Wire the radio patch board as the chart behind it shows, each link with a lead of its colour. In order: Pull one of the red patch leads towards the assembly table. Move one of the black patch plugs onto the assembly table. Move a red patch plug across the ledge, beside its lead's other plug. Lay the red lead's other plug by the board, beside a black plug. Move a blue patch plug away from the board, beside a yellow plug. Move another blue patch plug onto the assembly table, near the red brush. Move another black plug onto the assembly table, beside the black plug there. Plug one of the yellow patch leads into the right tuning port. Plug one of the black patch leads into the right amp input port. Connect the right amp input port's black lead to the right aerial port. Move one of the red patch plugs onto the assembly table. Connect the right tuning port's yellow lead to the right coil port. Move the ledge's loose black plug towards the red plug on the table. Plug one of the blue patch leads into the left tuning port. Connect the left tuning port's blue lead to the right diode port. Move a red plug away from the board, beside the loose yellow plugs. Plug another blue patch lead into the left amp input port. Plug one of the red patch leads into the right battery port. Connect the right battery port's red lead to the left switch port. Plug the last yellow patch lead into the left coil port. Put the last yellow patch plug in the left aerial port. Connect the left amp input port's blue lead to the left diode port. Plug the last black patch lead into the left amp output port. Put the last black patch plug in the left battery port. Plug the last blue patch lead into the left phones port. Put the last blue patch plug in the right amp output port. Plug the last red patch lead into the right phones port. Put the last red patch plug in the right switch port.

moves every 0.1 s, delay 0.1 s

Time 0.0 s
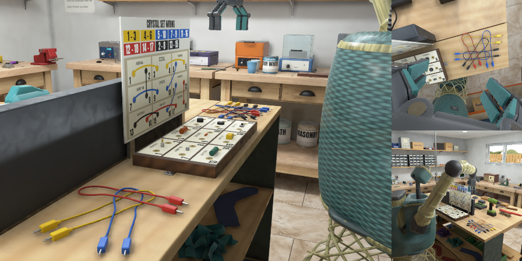C516 R529502583500600500579500562112e647432599

hold
R500503501500499500500
R500509502499497499500
R500520505497494498500
R500531509496490497500
R500541512495487495500e486522528
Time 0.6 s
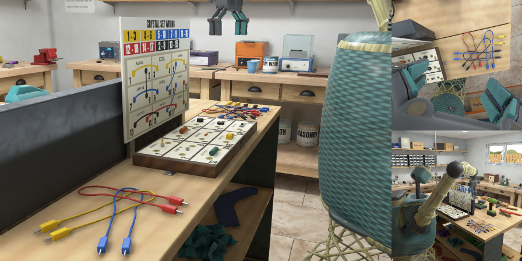C516 R529508585502600498574500567112e646434602

R500548513495485494500e481528532
R499552515495484494500e479530531
R500553515495484493500e478530528
R501552514495483493500e476530525
R500552514495483493500e475531523
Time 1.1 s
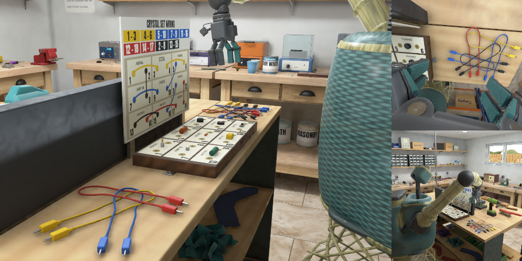C516 R529535592516598491552500585112e636448617

R500551515496484492500e474531520
R501551517497484492500e473531517
R500545516498485493500e476527513
R500538515499486494460e479524510
R500527513499489495460
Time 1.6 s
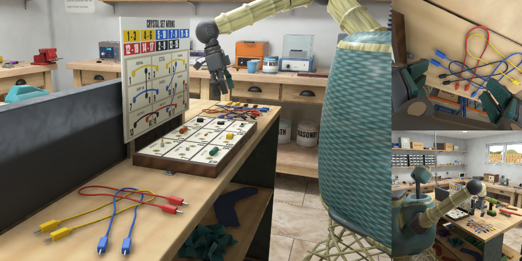C516 R528561601532594491525500597112e622465628

R500517510500493497460
R501508506500496498460
R501502501500499499460
R500500500500500500462
hold
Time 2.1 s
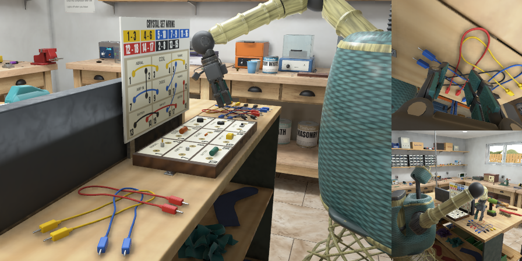C516 R529567605537593494516500599034e617470630

hold
R500502499
R501506498
R503511498
R505515498
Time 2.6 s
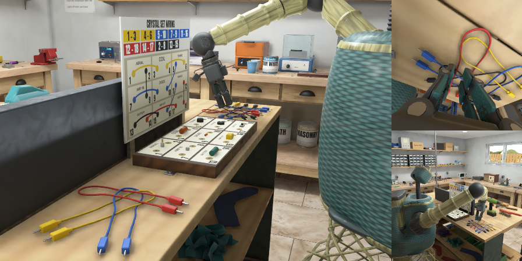C516 R529569605537593494516500599020e617471630

R505515498e500506504
R504511499e500506504
R502506500e500503502
R501502499e500500501
R500501499500500500480
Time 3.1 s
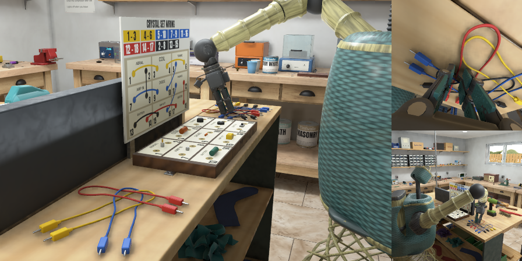C516 R531575604537593494515500599020e617473631

hold
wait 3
R500500500
hold
hold
R501498500501500504500
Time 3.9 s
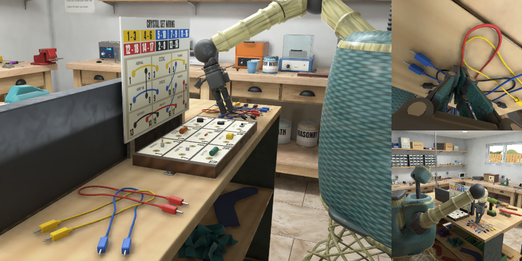C516 R531575604537593494515500599002e617473631

R501496500502500509500
R501493500503501517500
R501492500504501523500e544488508
R500491500505501527500e550488508
R499491500505501528500e550489507
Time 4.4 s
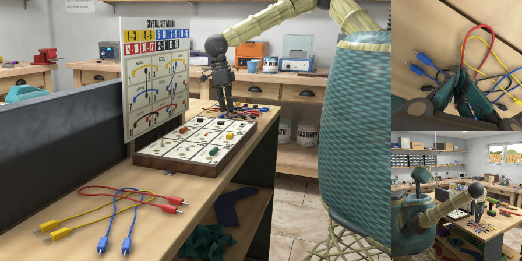C516 R531573604515599498516500599002e629468633

R498490500505501528500e548489504
R498491500505501527500e544489501
R498490500505501527500e539489497
R496489500504501525500e532489495
R492487501503502518500e519491495
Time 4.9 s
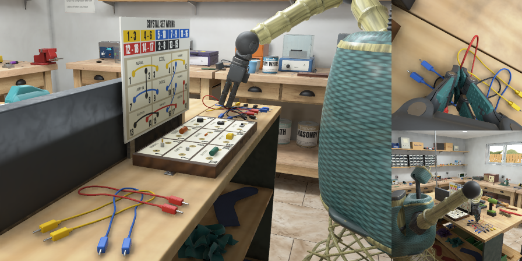C516 R530568604466594507518499598002e653462635

R487485502502502512500
R482483504502503506500
R480481505501503502500
R480480505500503500500
R481481505500503500500
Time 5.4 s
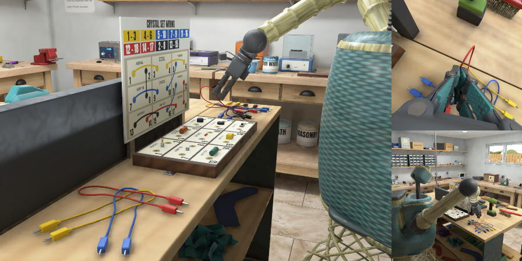C516 R522559606448585512523500597002e654457631

R485486504e492499497
R490491502500501500500e494501500
R495496502
hold
hold
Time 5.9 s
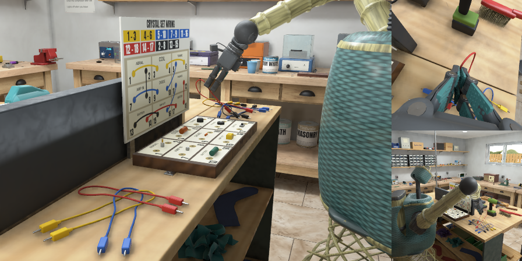C516 R516553608449585513526500597002e652457630

hold
hold
R500499499
hold
hold
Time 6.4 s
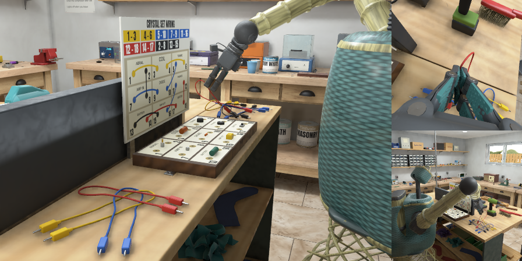C516 R516553608449585513526500597002e652457630

hold
R498500501500500499500
R493502502499501495500
R486504504497501488500
R478506507495500481500
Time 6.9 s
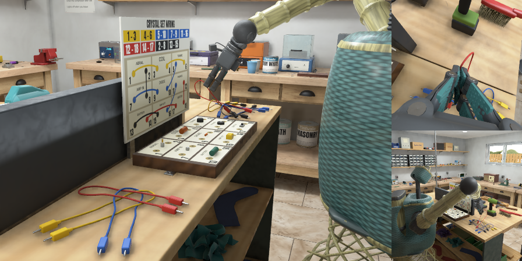C516 R515553608451586513526500597002e650457630

R471508509493500476500e443522503
R467511509493501476500e435526499
R467513507494502478500e435525493
R473511505496502484500
R481507504497502489500
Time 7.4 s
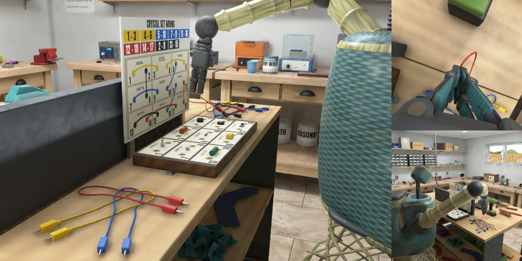C516 R500558612489599503528500596002e621468630

R490503502
R497501501500500499500
hold
R500499500500500500500
hold
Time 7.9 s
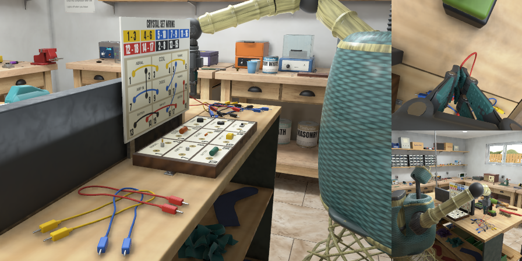C516 R495560613500600500529500596002e611472627

R500500499
R503500498500500499500
R507501498499500496500
R513503496497500491500
R520506494495500485500
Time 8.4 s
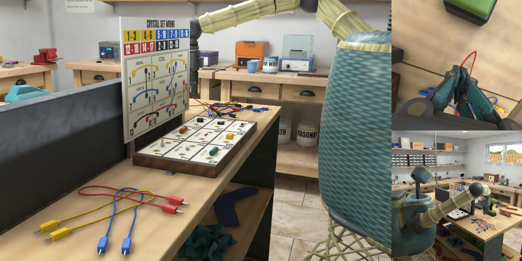C516 R497560613504600499529500596002e610472627

R526507492495500483500e491508501
R527507491495501485500e496507503
R528507492496501488500e501504503
R527507492497501492500e506501504
R526507492498501494500e510499505
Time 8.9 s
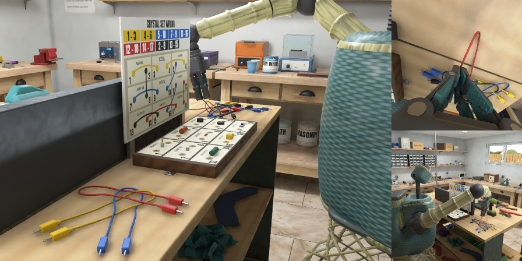C516 R511564609528596491530500595002e610474628

R525507492499502495500e510498505
R523507493499502496500
R517505494499501496500
R511503496
R505501498
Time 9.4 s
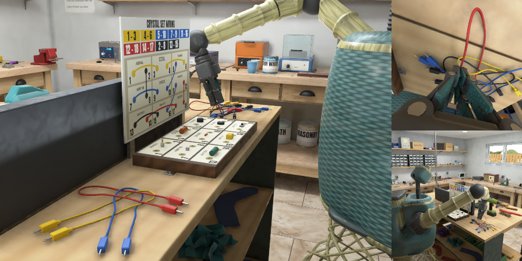C516 R522567605534593488532500595002e614473630

hold
hold
hold
hold
hold
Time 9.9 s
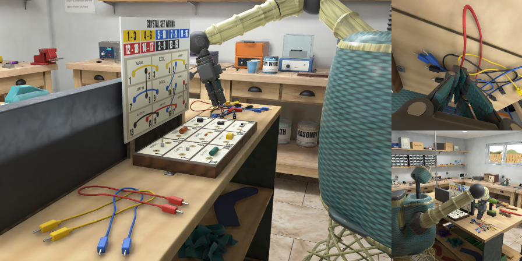C516 R523568605535593488532500595002e614473630

hold
hold
R496500501499501500500
R491500504499502500500
R484500507500502500500
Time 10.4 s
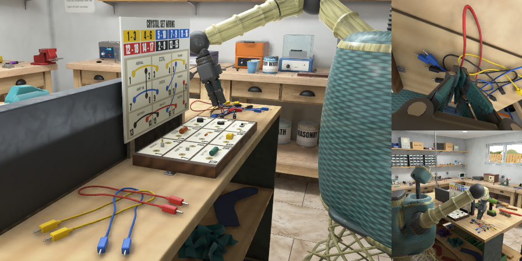C516 R522568605535593488533500594002e614473630

R481501508501502500500
R481505507501503501500e488509499
R484508506501503502500
R489509505501503503500
R493507503
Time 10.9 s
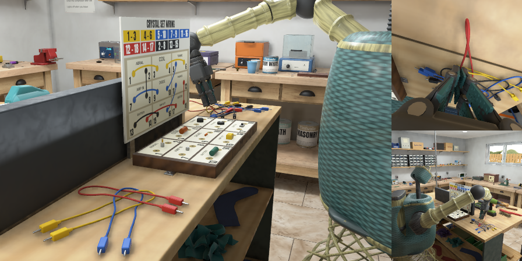C516 R513570609533593486538500593002e607478629

R497503501
hold
hold
hold
R500500500
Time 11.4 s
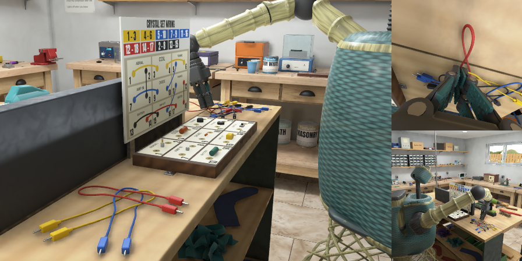C516 R512571610532594486539500592002e607478629

hold
hold
hold
R501498500501505502500
R502496502502510504500
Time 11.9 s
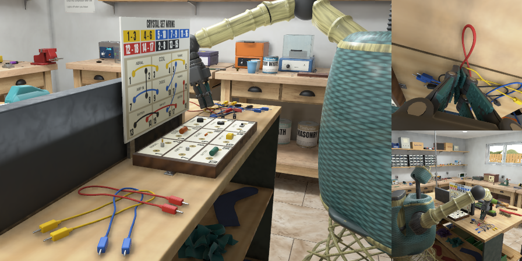C516 R512571610532594486539500592002e607478629

R505493504503516505500e519489503
R507493505504521506500e523486503
R507495506503525505500e523486502
R507497505502526503500e519488501
R507499505501526501500e516489500
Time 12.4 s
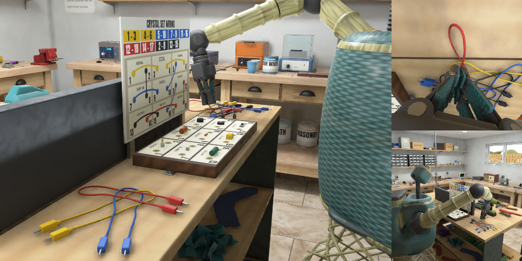C516 R515569612517597483570500572002e618471630

R507501505501525500500e514489499
R505500504501520500500e511492499
R503500503501513500500
R502500501500506500500
R501500500500502500500
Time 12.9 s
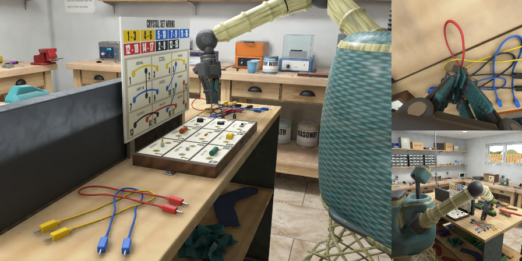C516 R517569614510597480590500543002e623467630

hold
hold
hold
hold
R499499500500499500500
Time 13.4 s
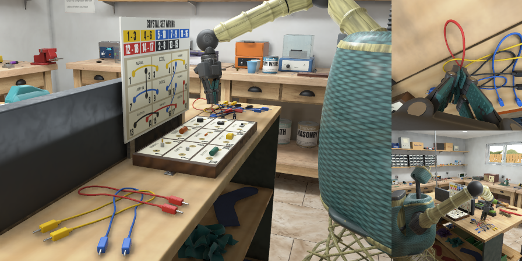C516 R517569614510597480591500542002e623467630

R498499498499494500500
R495499495499488500500
R492499492498481499500
R490498489497474498500e480513500
R489499488497471497500e477515499
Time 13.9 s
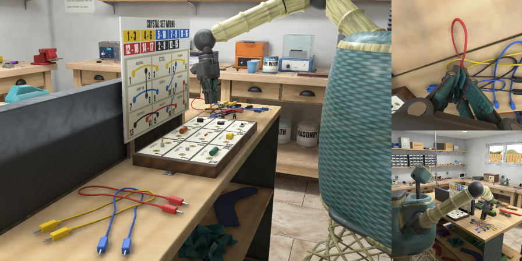C516 R516568613514597480582500557002e620469630

R490500488498471497500e476514497
R491501487498472496500e476513496
R492503487498472496500
R493507489498477497500
R495510492499484498500
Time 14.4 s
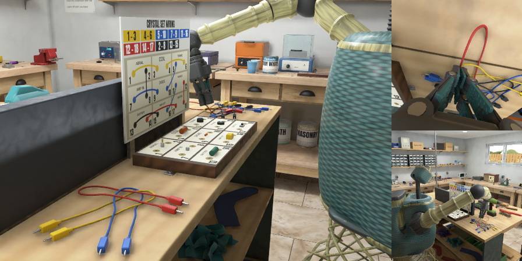C516 R511569606529595487542500591002e607476628

R498509495500491499500
R499508497500496499500
R500504498500499500500
hold
hold
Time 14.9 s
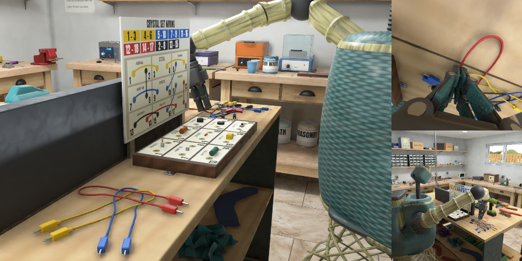C516 R509573604533594491526500597002e602479626

R500500500
R500500500500500500522
R500500500
hold
hold
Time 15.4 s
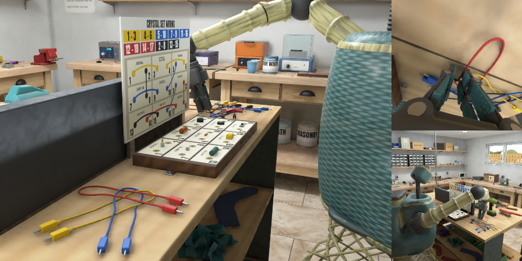C516 R509573604533594491526500597024e602479626

R500499500
R499494500500500501500
R498488501501499503500e506496501
R500481504502497505500
R505477509502494507500
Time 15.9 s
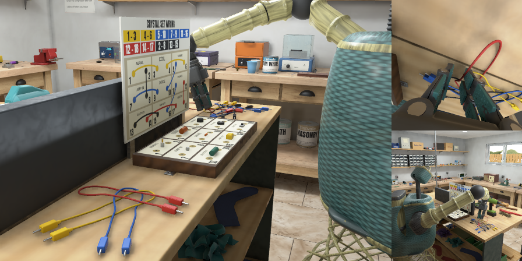C516 R509570604530595492525500597024e605476627

R517479518501486508500
R529485525501479509500e546493520
R537493530500474509500e554500526
R539498532499472508500e558506528
R537503531499471508500e556512527
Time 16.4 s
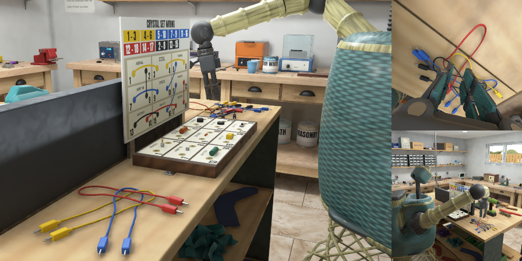C516 R520562614517598501496500600024e624473634

R535508530498471508500e555517526
R533511529497472507500e552522524
R529511526497474506500e546524520
R521509519497480504500e534519514
R513505512498487502500e521512508
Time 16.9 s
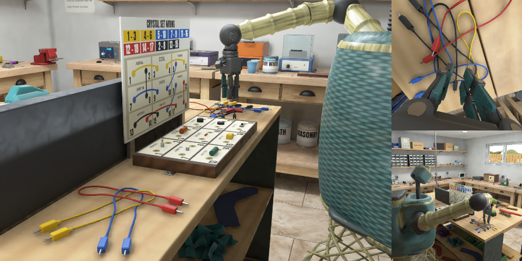C516 R539566632501600501443500582024e655484649

R506502505499494501500e510506504
Re503502501
hold
hold
R501501501498500502500
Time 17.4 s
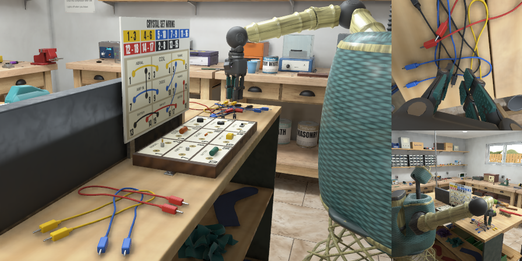C516 R541567634500600500437500578024e658486650

R504503503496499505500
R507506505493499509500
R508509506491499512500
R506512504492499510500
R503513502495499506500e517521508
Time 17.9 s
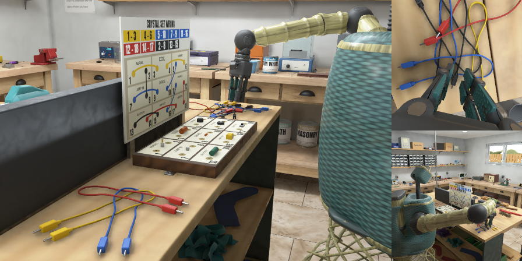C516 R544571636485598487436500576024e671495655

R499510499
R499508498499500501500
hold
R500501500
R500500500500500500476
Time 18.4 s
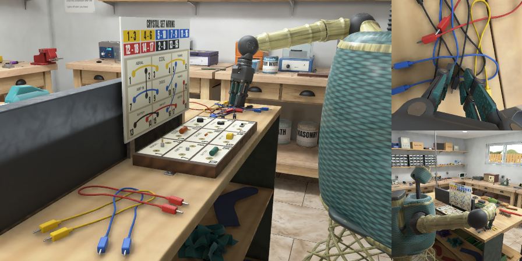C516 R544575636483597485435500576024e672499656

hold
hold
hold
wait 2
R499496500
R498491499
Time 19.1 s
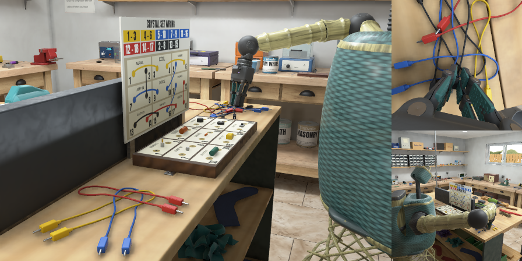C516 R544575636483597485435500576011e672499656

R496485499500498499500
R493481499501495499500
R487480500502489499500
R482480501502483499500e477497499
R476482501502478498500e468499499
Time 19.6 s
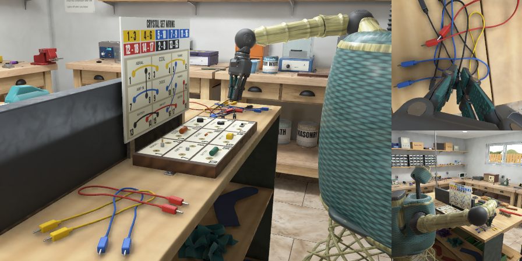C516 R541567636485598485429500570011e669495655

R473485502503474497500e462499498
R470488500505472498500e459499497
R469493499505472498500
R469497498506472499500
R469500497506472499500
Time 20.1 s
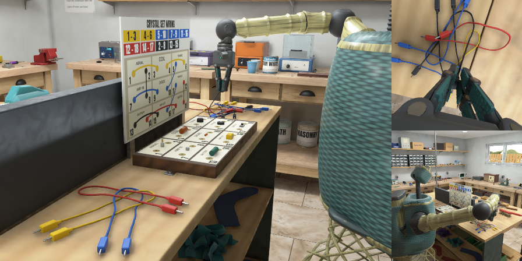C516 R527559636496599487405500530011e649495653

R469502495506472500500e463503493
R469505495506472501500e465507494
R470511494505472501500e468510495
R472516492504473501500e471511495
R476521491503476502500e476513497
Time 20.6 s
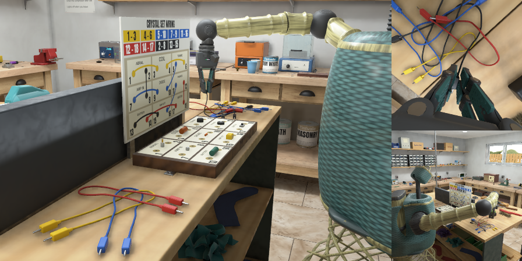C516 R509563633501600497404501473011e626498649

R480523492502480502500e481514498
R488522494501486501500e488513500
R493519496501491501500e493511501
R497513498e497508502
R499508499500498500500
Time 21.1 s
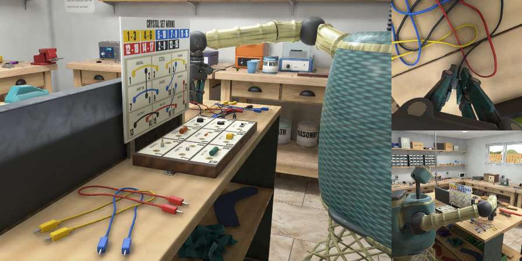C516 R501574630500600500415500447011e619504648

R500504500
R500502500500500500500
hold
hold
R500499499500500500513
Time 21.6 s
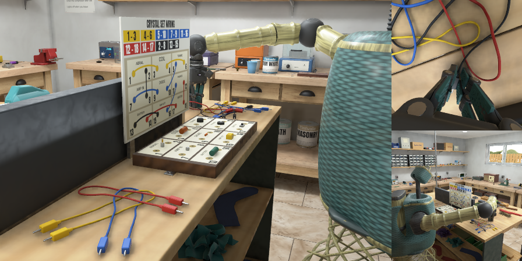C516 R501575630500600500416500446011e619505648

hold
hold
R500500500
R500498500
R500495500
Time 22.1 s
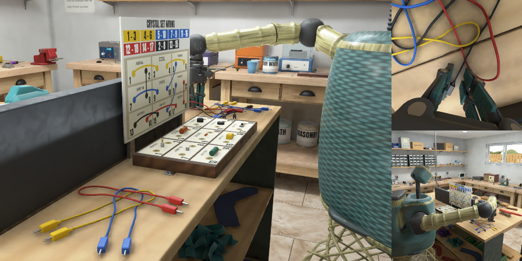C516 R501575630500600500416500446024e619505648

R500489500
R500482500
R500480500
R500485499
R500491499e500498499
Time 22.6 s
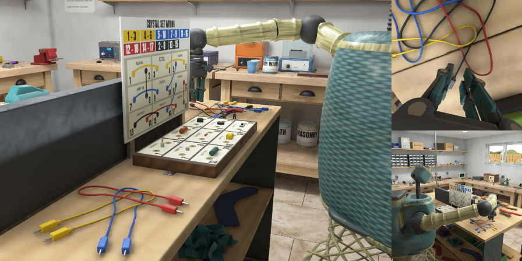C516 R501568630500600500416500446024e620501647

Re500501500
hold
hold
R502499499500503500500
R505499498499507499500
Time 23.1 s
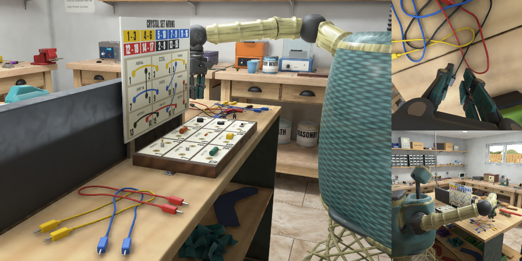C516 R501566630500600500415500447024e620500647

R510499495497513499500
R514498493496519498500e512498504
R519497492495524498500e516498505
R521498491494528498500e521497506
R522498490493529499500e524495506
